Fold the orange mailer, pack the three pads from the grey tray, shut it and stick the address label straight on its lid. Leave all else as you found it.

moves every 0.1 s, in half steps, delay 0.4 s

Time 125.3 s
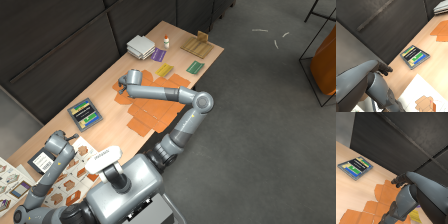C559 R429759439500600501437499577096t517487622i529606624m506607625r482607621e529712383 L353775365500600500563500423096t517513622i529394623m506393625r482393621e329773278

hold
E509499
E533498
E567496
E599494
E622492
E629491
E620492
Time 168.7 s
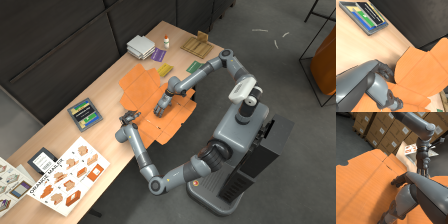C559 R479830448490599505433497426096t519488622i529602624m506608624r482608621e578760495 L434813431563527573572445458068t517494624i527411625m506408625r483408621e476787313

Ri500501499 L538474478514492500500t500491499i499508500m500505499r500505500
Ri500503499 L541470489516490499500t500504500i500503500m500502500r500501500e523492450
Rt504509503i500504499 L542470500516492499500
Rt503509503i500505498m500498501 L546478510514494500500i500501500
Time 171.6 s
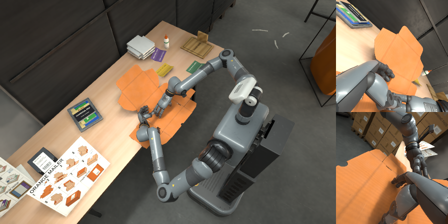C559 R479830448490599504433496426096t517487622i529606623m506607625r482608621e579760495 L458812439559521578580466449052t517488624i527419625m506419625r484419621e486796306

L468490415504496509500
Rm500498500 L484498428510494518500r500501500
L499506447517492525500
L508510463521492527500
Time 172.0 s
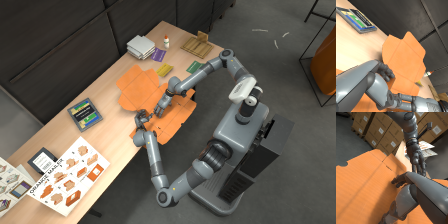C559 R479830448490599504432496426096t517487622i529606623m506607625r482608621e579760495 L453810428558522578580465451052t517488624i527419625m506419625r484418621e486790297

L510512469521492527500
L513514469521490527500
Rm500498501 L513516469521490527500
L513516469521492527500
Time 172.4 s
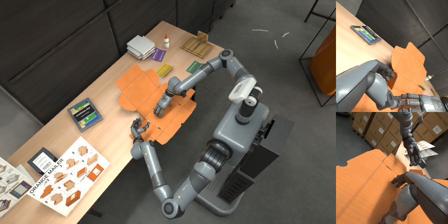C559 R479830448490599504432497426096t517487622i529606623m506607624r482608621e578760495 L449809413551523583586479453052t517488624i527419625m506419625r484419621e494787285

L512516468521492527500
L512514468522490528500
L511514470522490528500
Rm500498502 L511516470521492527500
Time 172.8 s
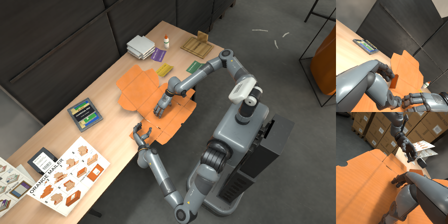C559 R479830448491599504432497426096t517487622i529606623m506607624r482608621e578760495 L452811406541518589591505458052t517488624i527419625m506419625r484419621e510798283

L511516470521492527500
Rt501505501 L511514470522492528500
L511514470522492528500e539520553
L511514470519492528500e525512539
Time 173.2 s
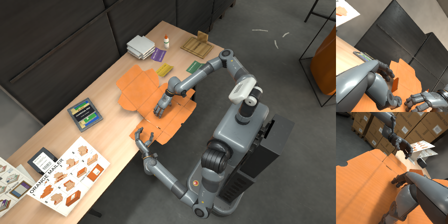C559 R479830448491599504432497426096t517487622i529606623m506608624r482608621e578760495 L454813399531510595590530468052t517488624i527419625m506419625r484419621e532814293

L509514472519492528500e513510530
L509516472521492527500e507510531
R504520499t502505502m500497500 L511518470522492528500e504510537
L518530470522492528500
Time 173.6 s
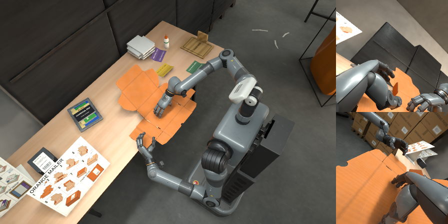C559 R479830448490599504432496426096t517487622i529606623m506608625r482608621e579760495 L457815391523500597583553481052t517488624i527419625m506419625r484419621e545821306

L528544473521492527500
L538560488514496517500
Rm500498501 L550572509507500507500
L558554538
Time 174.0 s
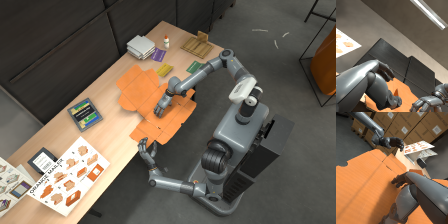C559 R479830448490599504432496426096t517487621i529606623m506608625r482608621e579760495 L459818385517490598572569494052t517488624i527419625m506419625r484419621e548823313

L561524567e529496504
L560504583497502500500e526494489
L558498579e524494488
L542482564491502494500e529490485
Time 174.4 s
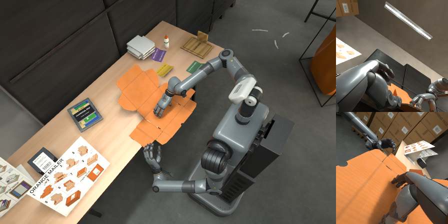C559 R479830448490599504432497426096t517486622i529606623m506607624r482608621e578760495 L467830381514479597559580509052t517488624i527419625m506419625r484419621e550824321

L521464541483504490500
L503454525475506486500
L488450518472506481500
L478452520471504479500e498486445
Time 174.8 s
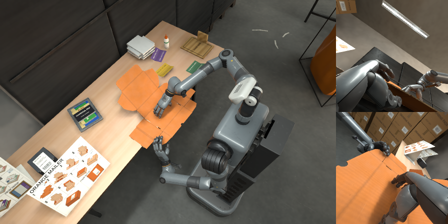C559 R479830448490599504433497426096t517487622i529606623m506608624r482608621e578760495 L481832396515479597559580509052t517488624i527419625m506419625r484419621e556823321

L469454526471502479500t502494500e478488444
L463462531471498479500t503491500
L456468535469498480500t503489500
L456478535471498483500t503488500
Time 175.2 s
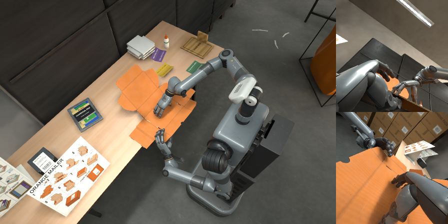C559 R479830448490599504433497426096t517487622i529606623m506608624r482608621e578760495 L483825403516491598566575496055t515491623i527419625m506419625r484419621e561820313

L457488537474500487500t503487500
L463490538477502492500t503487500
L464494532479502495500t503487500
L465502527481502497500
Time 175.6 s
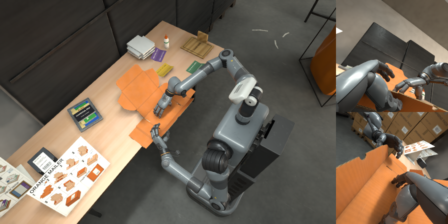C559 R479830448490599504432497426096t517487622i529606623m506608624r482608621e578760495 L477817408519511598577560478059t516494623i527419625m506419625r484419621e550817298

L459510521479500498500t501490500
L458514520477500499500
L461514517480500499500
L472510509487500499500t498494500
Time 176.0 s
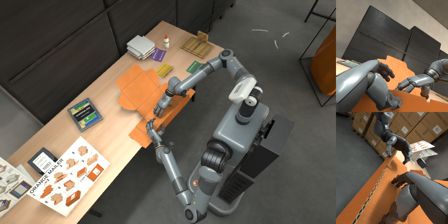C559 R479830448490599505432497426096t516487622i529606623m506608624r482608621e578760495 L471815415523528593581548466053t517489623i527419625m506419625r484419621e514801283

Rt503504501 L485504503
Lt496497500
Rm500497501
L496502501501498502500t495499499
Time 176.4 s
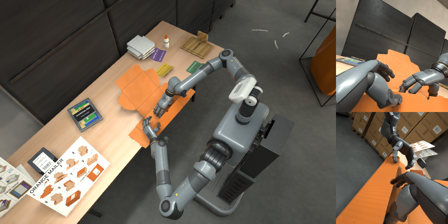C559 R479830448490599505432497426096t516487622i529606623m506608624r482608621e578760495 L465818420526541587581539457048t520484624i527419625m506419625r484419621e489779286

Rm500496501 L510498490511498505500t495500499
L522494480521496505500t495501499
Rt503505501 L521496478521496505500t496502499
L516500484516496506500t497503500
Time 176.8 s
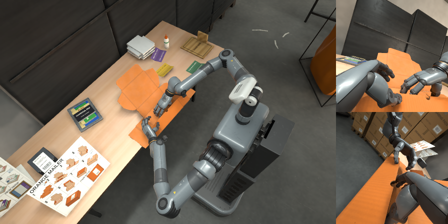C559 R479830448490599505432497426096t517487621i529606623m506608624r482608621e578760495 L464818420527543586582537456048t520483624i527419625m506419625r484419621e487777287

L512502489513498505500t498503500
L507506483511496502500t499503500
Rt503504501 L506510477510494500500m500501500
L511514470515496504500
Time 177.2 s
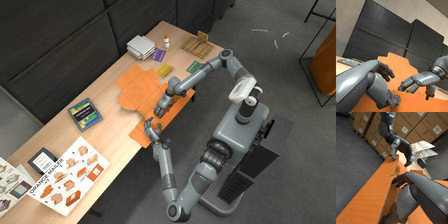C559 R479830448490599505433497426096t517486621i529606623m506608624r482608621e578760495 L468816417524534591581544462048t516484623i527419625m506419625r484419621e502791282

Rm500495502 L517522454523500508500t501500500r500501500
L506526445516504506500t502498500r501506500
L485526447497512495500t502491500i500504500m500503499
L468528454481518487500t502490500i500505500
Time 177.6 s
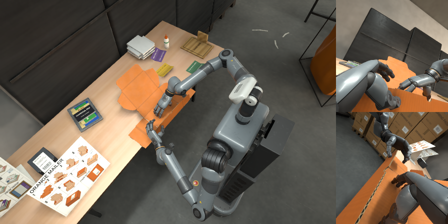C559 R479830448491599505433497426096t517488621i529606623m506609624r482608621e578759495 L471815413521526594581549469052t515488623i527419625m506419625r484419621e532811289

Rm500494501 L458524461476518483500t500498500i500502500m500503500r500503500e421466436
L454508483480512485500t500498500i500504500m500504500
L455492512489508491500m500504500
L461484535495504493500t501490499i500506500m500502500
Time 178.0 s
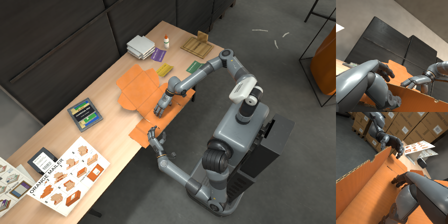C559 R479830448491599505433497426096t517488621i529606623m506609625r482608621e578759495 L472820403523519595579554470049t516486623i527420625m506420625r485423621e549816297

L466482546495502493500t502480496i499510498m500503499r500502500
L477484550495504493500t502477495i499510498m500504499
L487486555497504492500t500506501i500497501m500501501r500500499
L498490557497502492500t499516503m500499501r500499500
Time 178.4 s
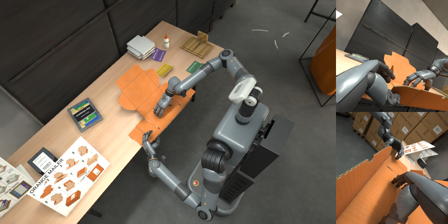C559 R479830448490599505433497426096t517487621i529606623m506608625r482608621e578760495 L464822399536529589580540455039t517481623i526425625m506425624r485426621e532811288

L510494556495502493500t498521503i501493501
Rm500494501 L520498554497502495500t499514501
L529502548498502497500e466486504
L537506540e476486500
